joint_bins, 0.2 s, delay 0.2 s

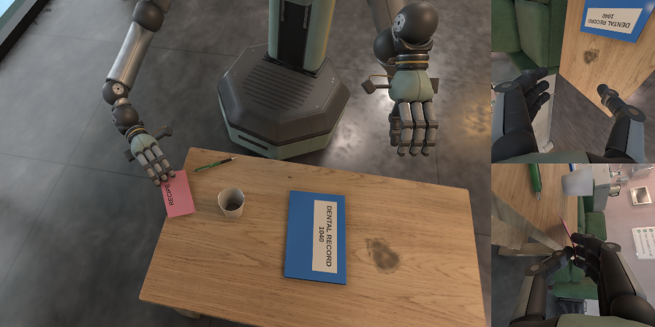R joints 36 24 -38 60 -42 25 25, 691 -39 39, 43 89 -15, 11 11 99, 0, tips 0 -8 144, 23 6 146, 0 8 146, -23 6 145. L joints 5 32 17 141 42 -115 -14, 461 479 268, 63 34 -70, -61 -33 -72, 77, tips 0 49 145, 23 -46 147, 0 -46 147, -23 -46 147. Torso joints 341. Camera 961 411 874, -43 -28 -86, -49 87 -4

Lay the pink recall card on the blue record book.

127 132 137 148 125 118 142 0 128 128 128 128 128 128 128 128 128 128 128 128 128 128 128 128 128 128 128 156 128 128 128 128 128 128 128 128 128 128 128 128 128
